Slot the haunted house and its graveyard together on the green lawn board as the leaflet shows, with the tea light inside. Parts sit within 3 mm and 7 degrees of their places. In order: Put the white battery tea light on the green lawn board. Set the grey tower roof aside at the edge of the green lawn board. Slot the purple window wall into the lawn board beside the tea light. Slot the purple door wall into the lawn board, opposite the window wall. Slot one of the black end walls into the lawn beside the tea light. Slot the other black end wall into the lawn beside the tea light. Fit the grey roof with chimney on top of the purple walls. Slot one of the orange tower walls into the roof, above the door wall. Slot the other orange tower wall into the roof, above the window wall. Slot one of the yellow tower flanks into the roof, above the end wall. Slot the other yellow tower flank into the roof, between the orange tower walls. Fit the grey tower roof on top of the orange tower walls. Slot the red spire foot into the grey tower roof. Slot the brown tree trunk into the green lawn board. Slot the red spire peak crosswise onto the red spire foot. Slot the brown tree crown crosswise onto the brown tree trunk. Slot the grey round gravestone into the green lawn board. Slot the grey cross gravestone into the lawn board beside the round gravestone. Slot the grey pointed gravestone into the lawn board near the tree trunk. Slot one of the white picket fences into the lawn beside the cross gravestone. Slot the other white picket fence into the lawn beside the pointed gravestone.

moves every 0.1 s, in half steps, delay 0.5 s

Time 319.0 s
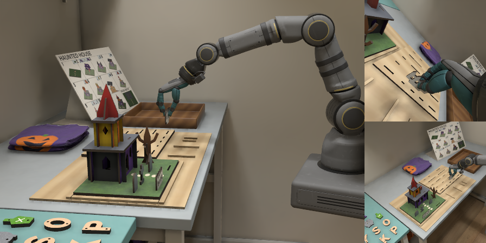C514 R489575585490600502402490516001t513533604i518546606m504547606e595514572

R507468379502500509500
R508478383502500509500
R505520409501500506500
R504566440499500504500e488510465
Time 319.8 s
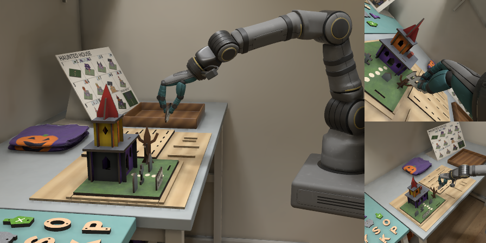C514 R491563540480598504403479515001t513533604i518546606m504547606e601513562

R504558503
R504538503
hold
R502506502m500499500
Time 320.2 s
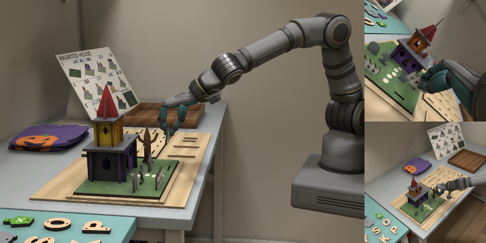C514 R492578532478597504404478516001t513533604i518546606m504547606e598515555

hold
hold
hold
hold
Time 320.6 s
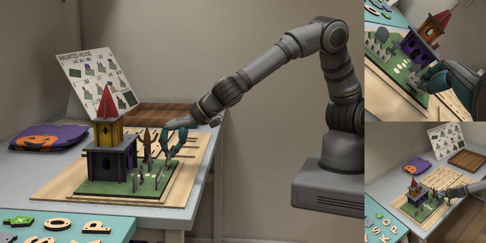C514 R492591532478597504404478515000t514533604i518546606m503546605e595517551

hold
hold
hold
R500498502
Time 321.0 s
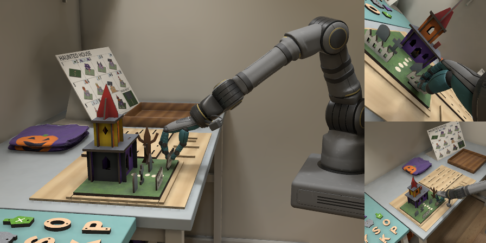C514 R492592532478597503404478516001t514533604i518546606m503546605e595517551

hold
Rt500506498
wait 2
R499498504503498505500
R502500502506494509500
R504502503506494509500
hold
R502502502
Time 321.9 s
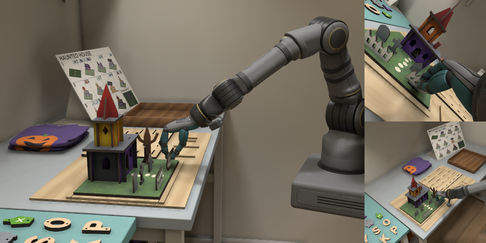C514 R492592532478597503404478516000t514533604i518546606m503546605e595517551

R500502502
R502502500
R502502500
R504502501
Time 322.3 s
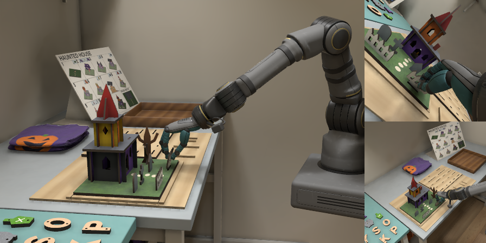C514 R492592532473596506405473512000t514533604i518546606m503546605e596517550

R504502503
hold
R500502502
hold
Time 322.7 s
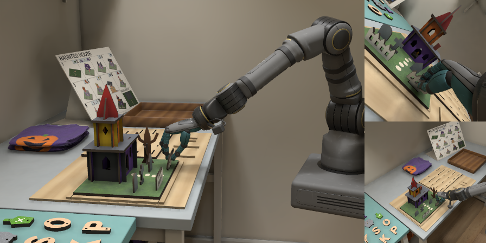C514 R492592532473596506405473512000t514533604i518546606m503546605e596517549

hold
hold
hold
hold
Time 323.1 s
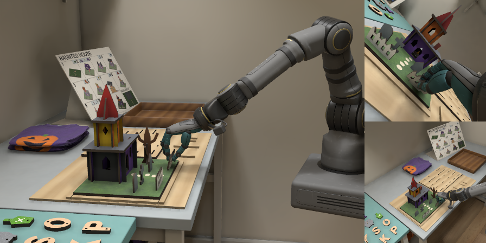C514 R493593532473596506405473512000t514533604i518546606m503546605e597517549

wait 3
R495500503500502490500
R493500505497502483500
R491502504497500485500
R493502503
R495502503500500498500
R497504504
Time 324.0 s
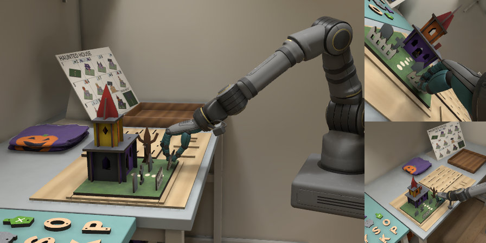C514 R493593532473596506405473512000t514533604i518546606m503546605e597517549

hold
R500504502t500504499i499496499
Rt500501500i500499500m500499500
Rt500499500i500501500m500501500
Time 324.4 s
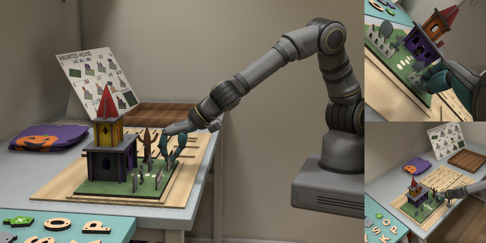C514 R492594532481598505403480513000t514533604i518546606m503546605e593518551

Rt500499500m500502500
Rt500498500i500502500m500503500
Rt500497500i500503500m500503500
Rt500494500i500507500m500506500
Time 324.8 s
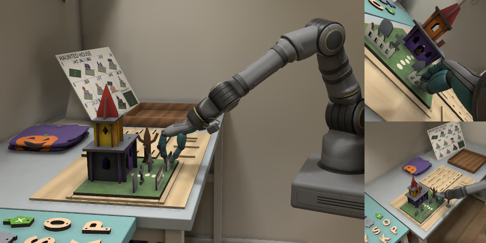C514 R491595532481598506403481513000t514533604i518546606m503546605e593518551

hold
Rt499496500
hold
hold
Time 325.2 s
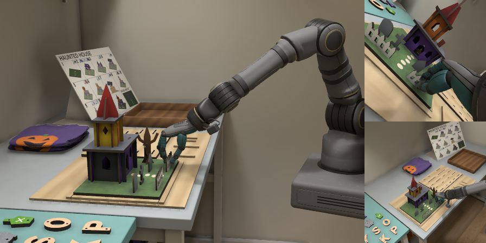C514 R491595532481598506403481513004t514531604i518547606m503548605e593518551

hold
R502484500498500498500
R504468501499500496500t500498500i500502499m500502500
R506448501497500493500t500492500i500507499m500508500
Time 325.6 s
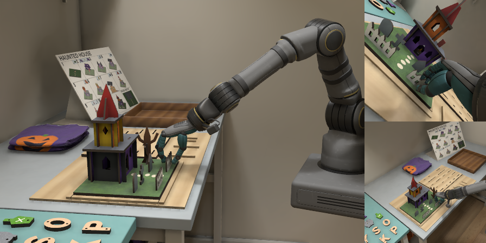C514 R491595532481598506403481513015t513526604i518553606m503553605e593518551

R510434502498500491500t500498500i500502500m500502500
R518416510496502489500t500494500i500506500m500506500
R529404518496502487500t500491500i500509500m500509500
R547404530495502485500t500485500i500515500m500515500
R560412538495502485500t500482500i500517500m500517500
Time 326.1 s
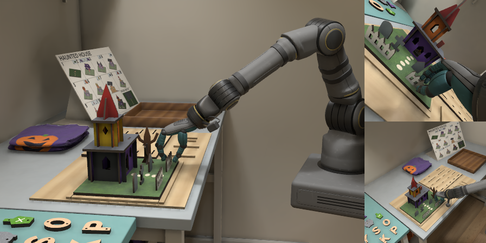C514 R492592532482598505403482513016t513525604i518554606m503554605e593518552

R566426539494502487500t500481500i500518500m500518500
R560438536496502487500t500486500m500514500
R545454529498500489500t500490500i499508500
R530468522500500492500
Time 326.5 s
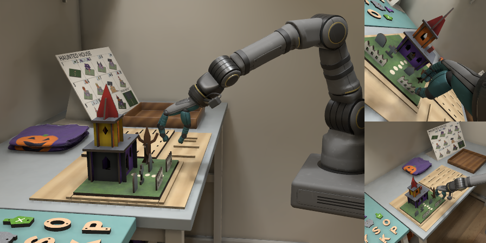C514 R495578533488599503402488514030t513518604i518561605m503561605e597514558

R516484513
hold
hold
hold
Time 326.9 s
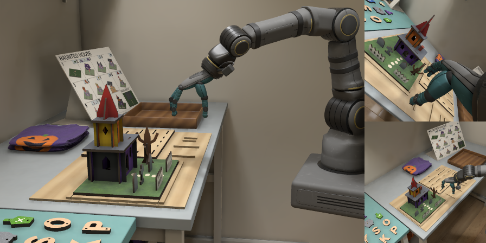C514 R506564539496600500401496515072t512497605i518582606m503582606e607510565

hold
hold
hold
hold
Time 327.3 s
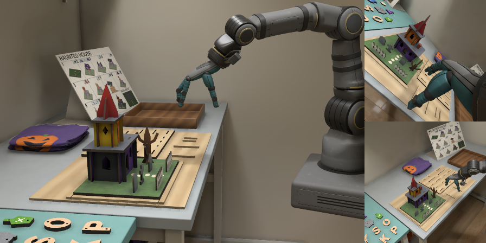C514 R510560542500600500401500515080t512493604i517585606m503585606e611510567

hold
R500498502
hold
hold
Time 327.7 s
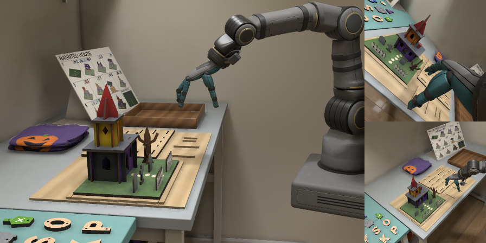C514 R510560542500600500401500515080t512493604i517585606m503585606e611510567

hold
hold
hold
hold
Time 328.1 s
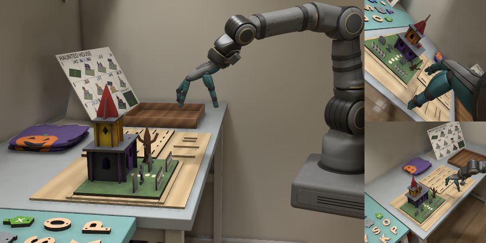C514 R510560542500600500401500515080t512493604i517585606m503585606e611510567

done
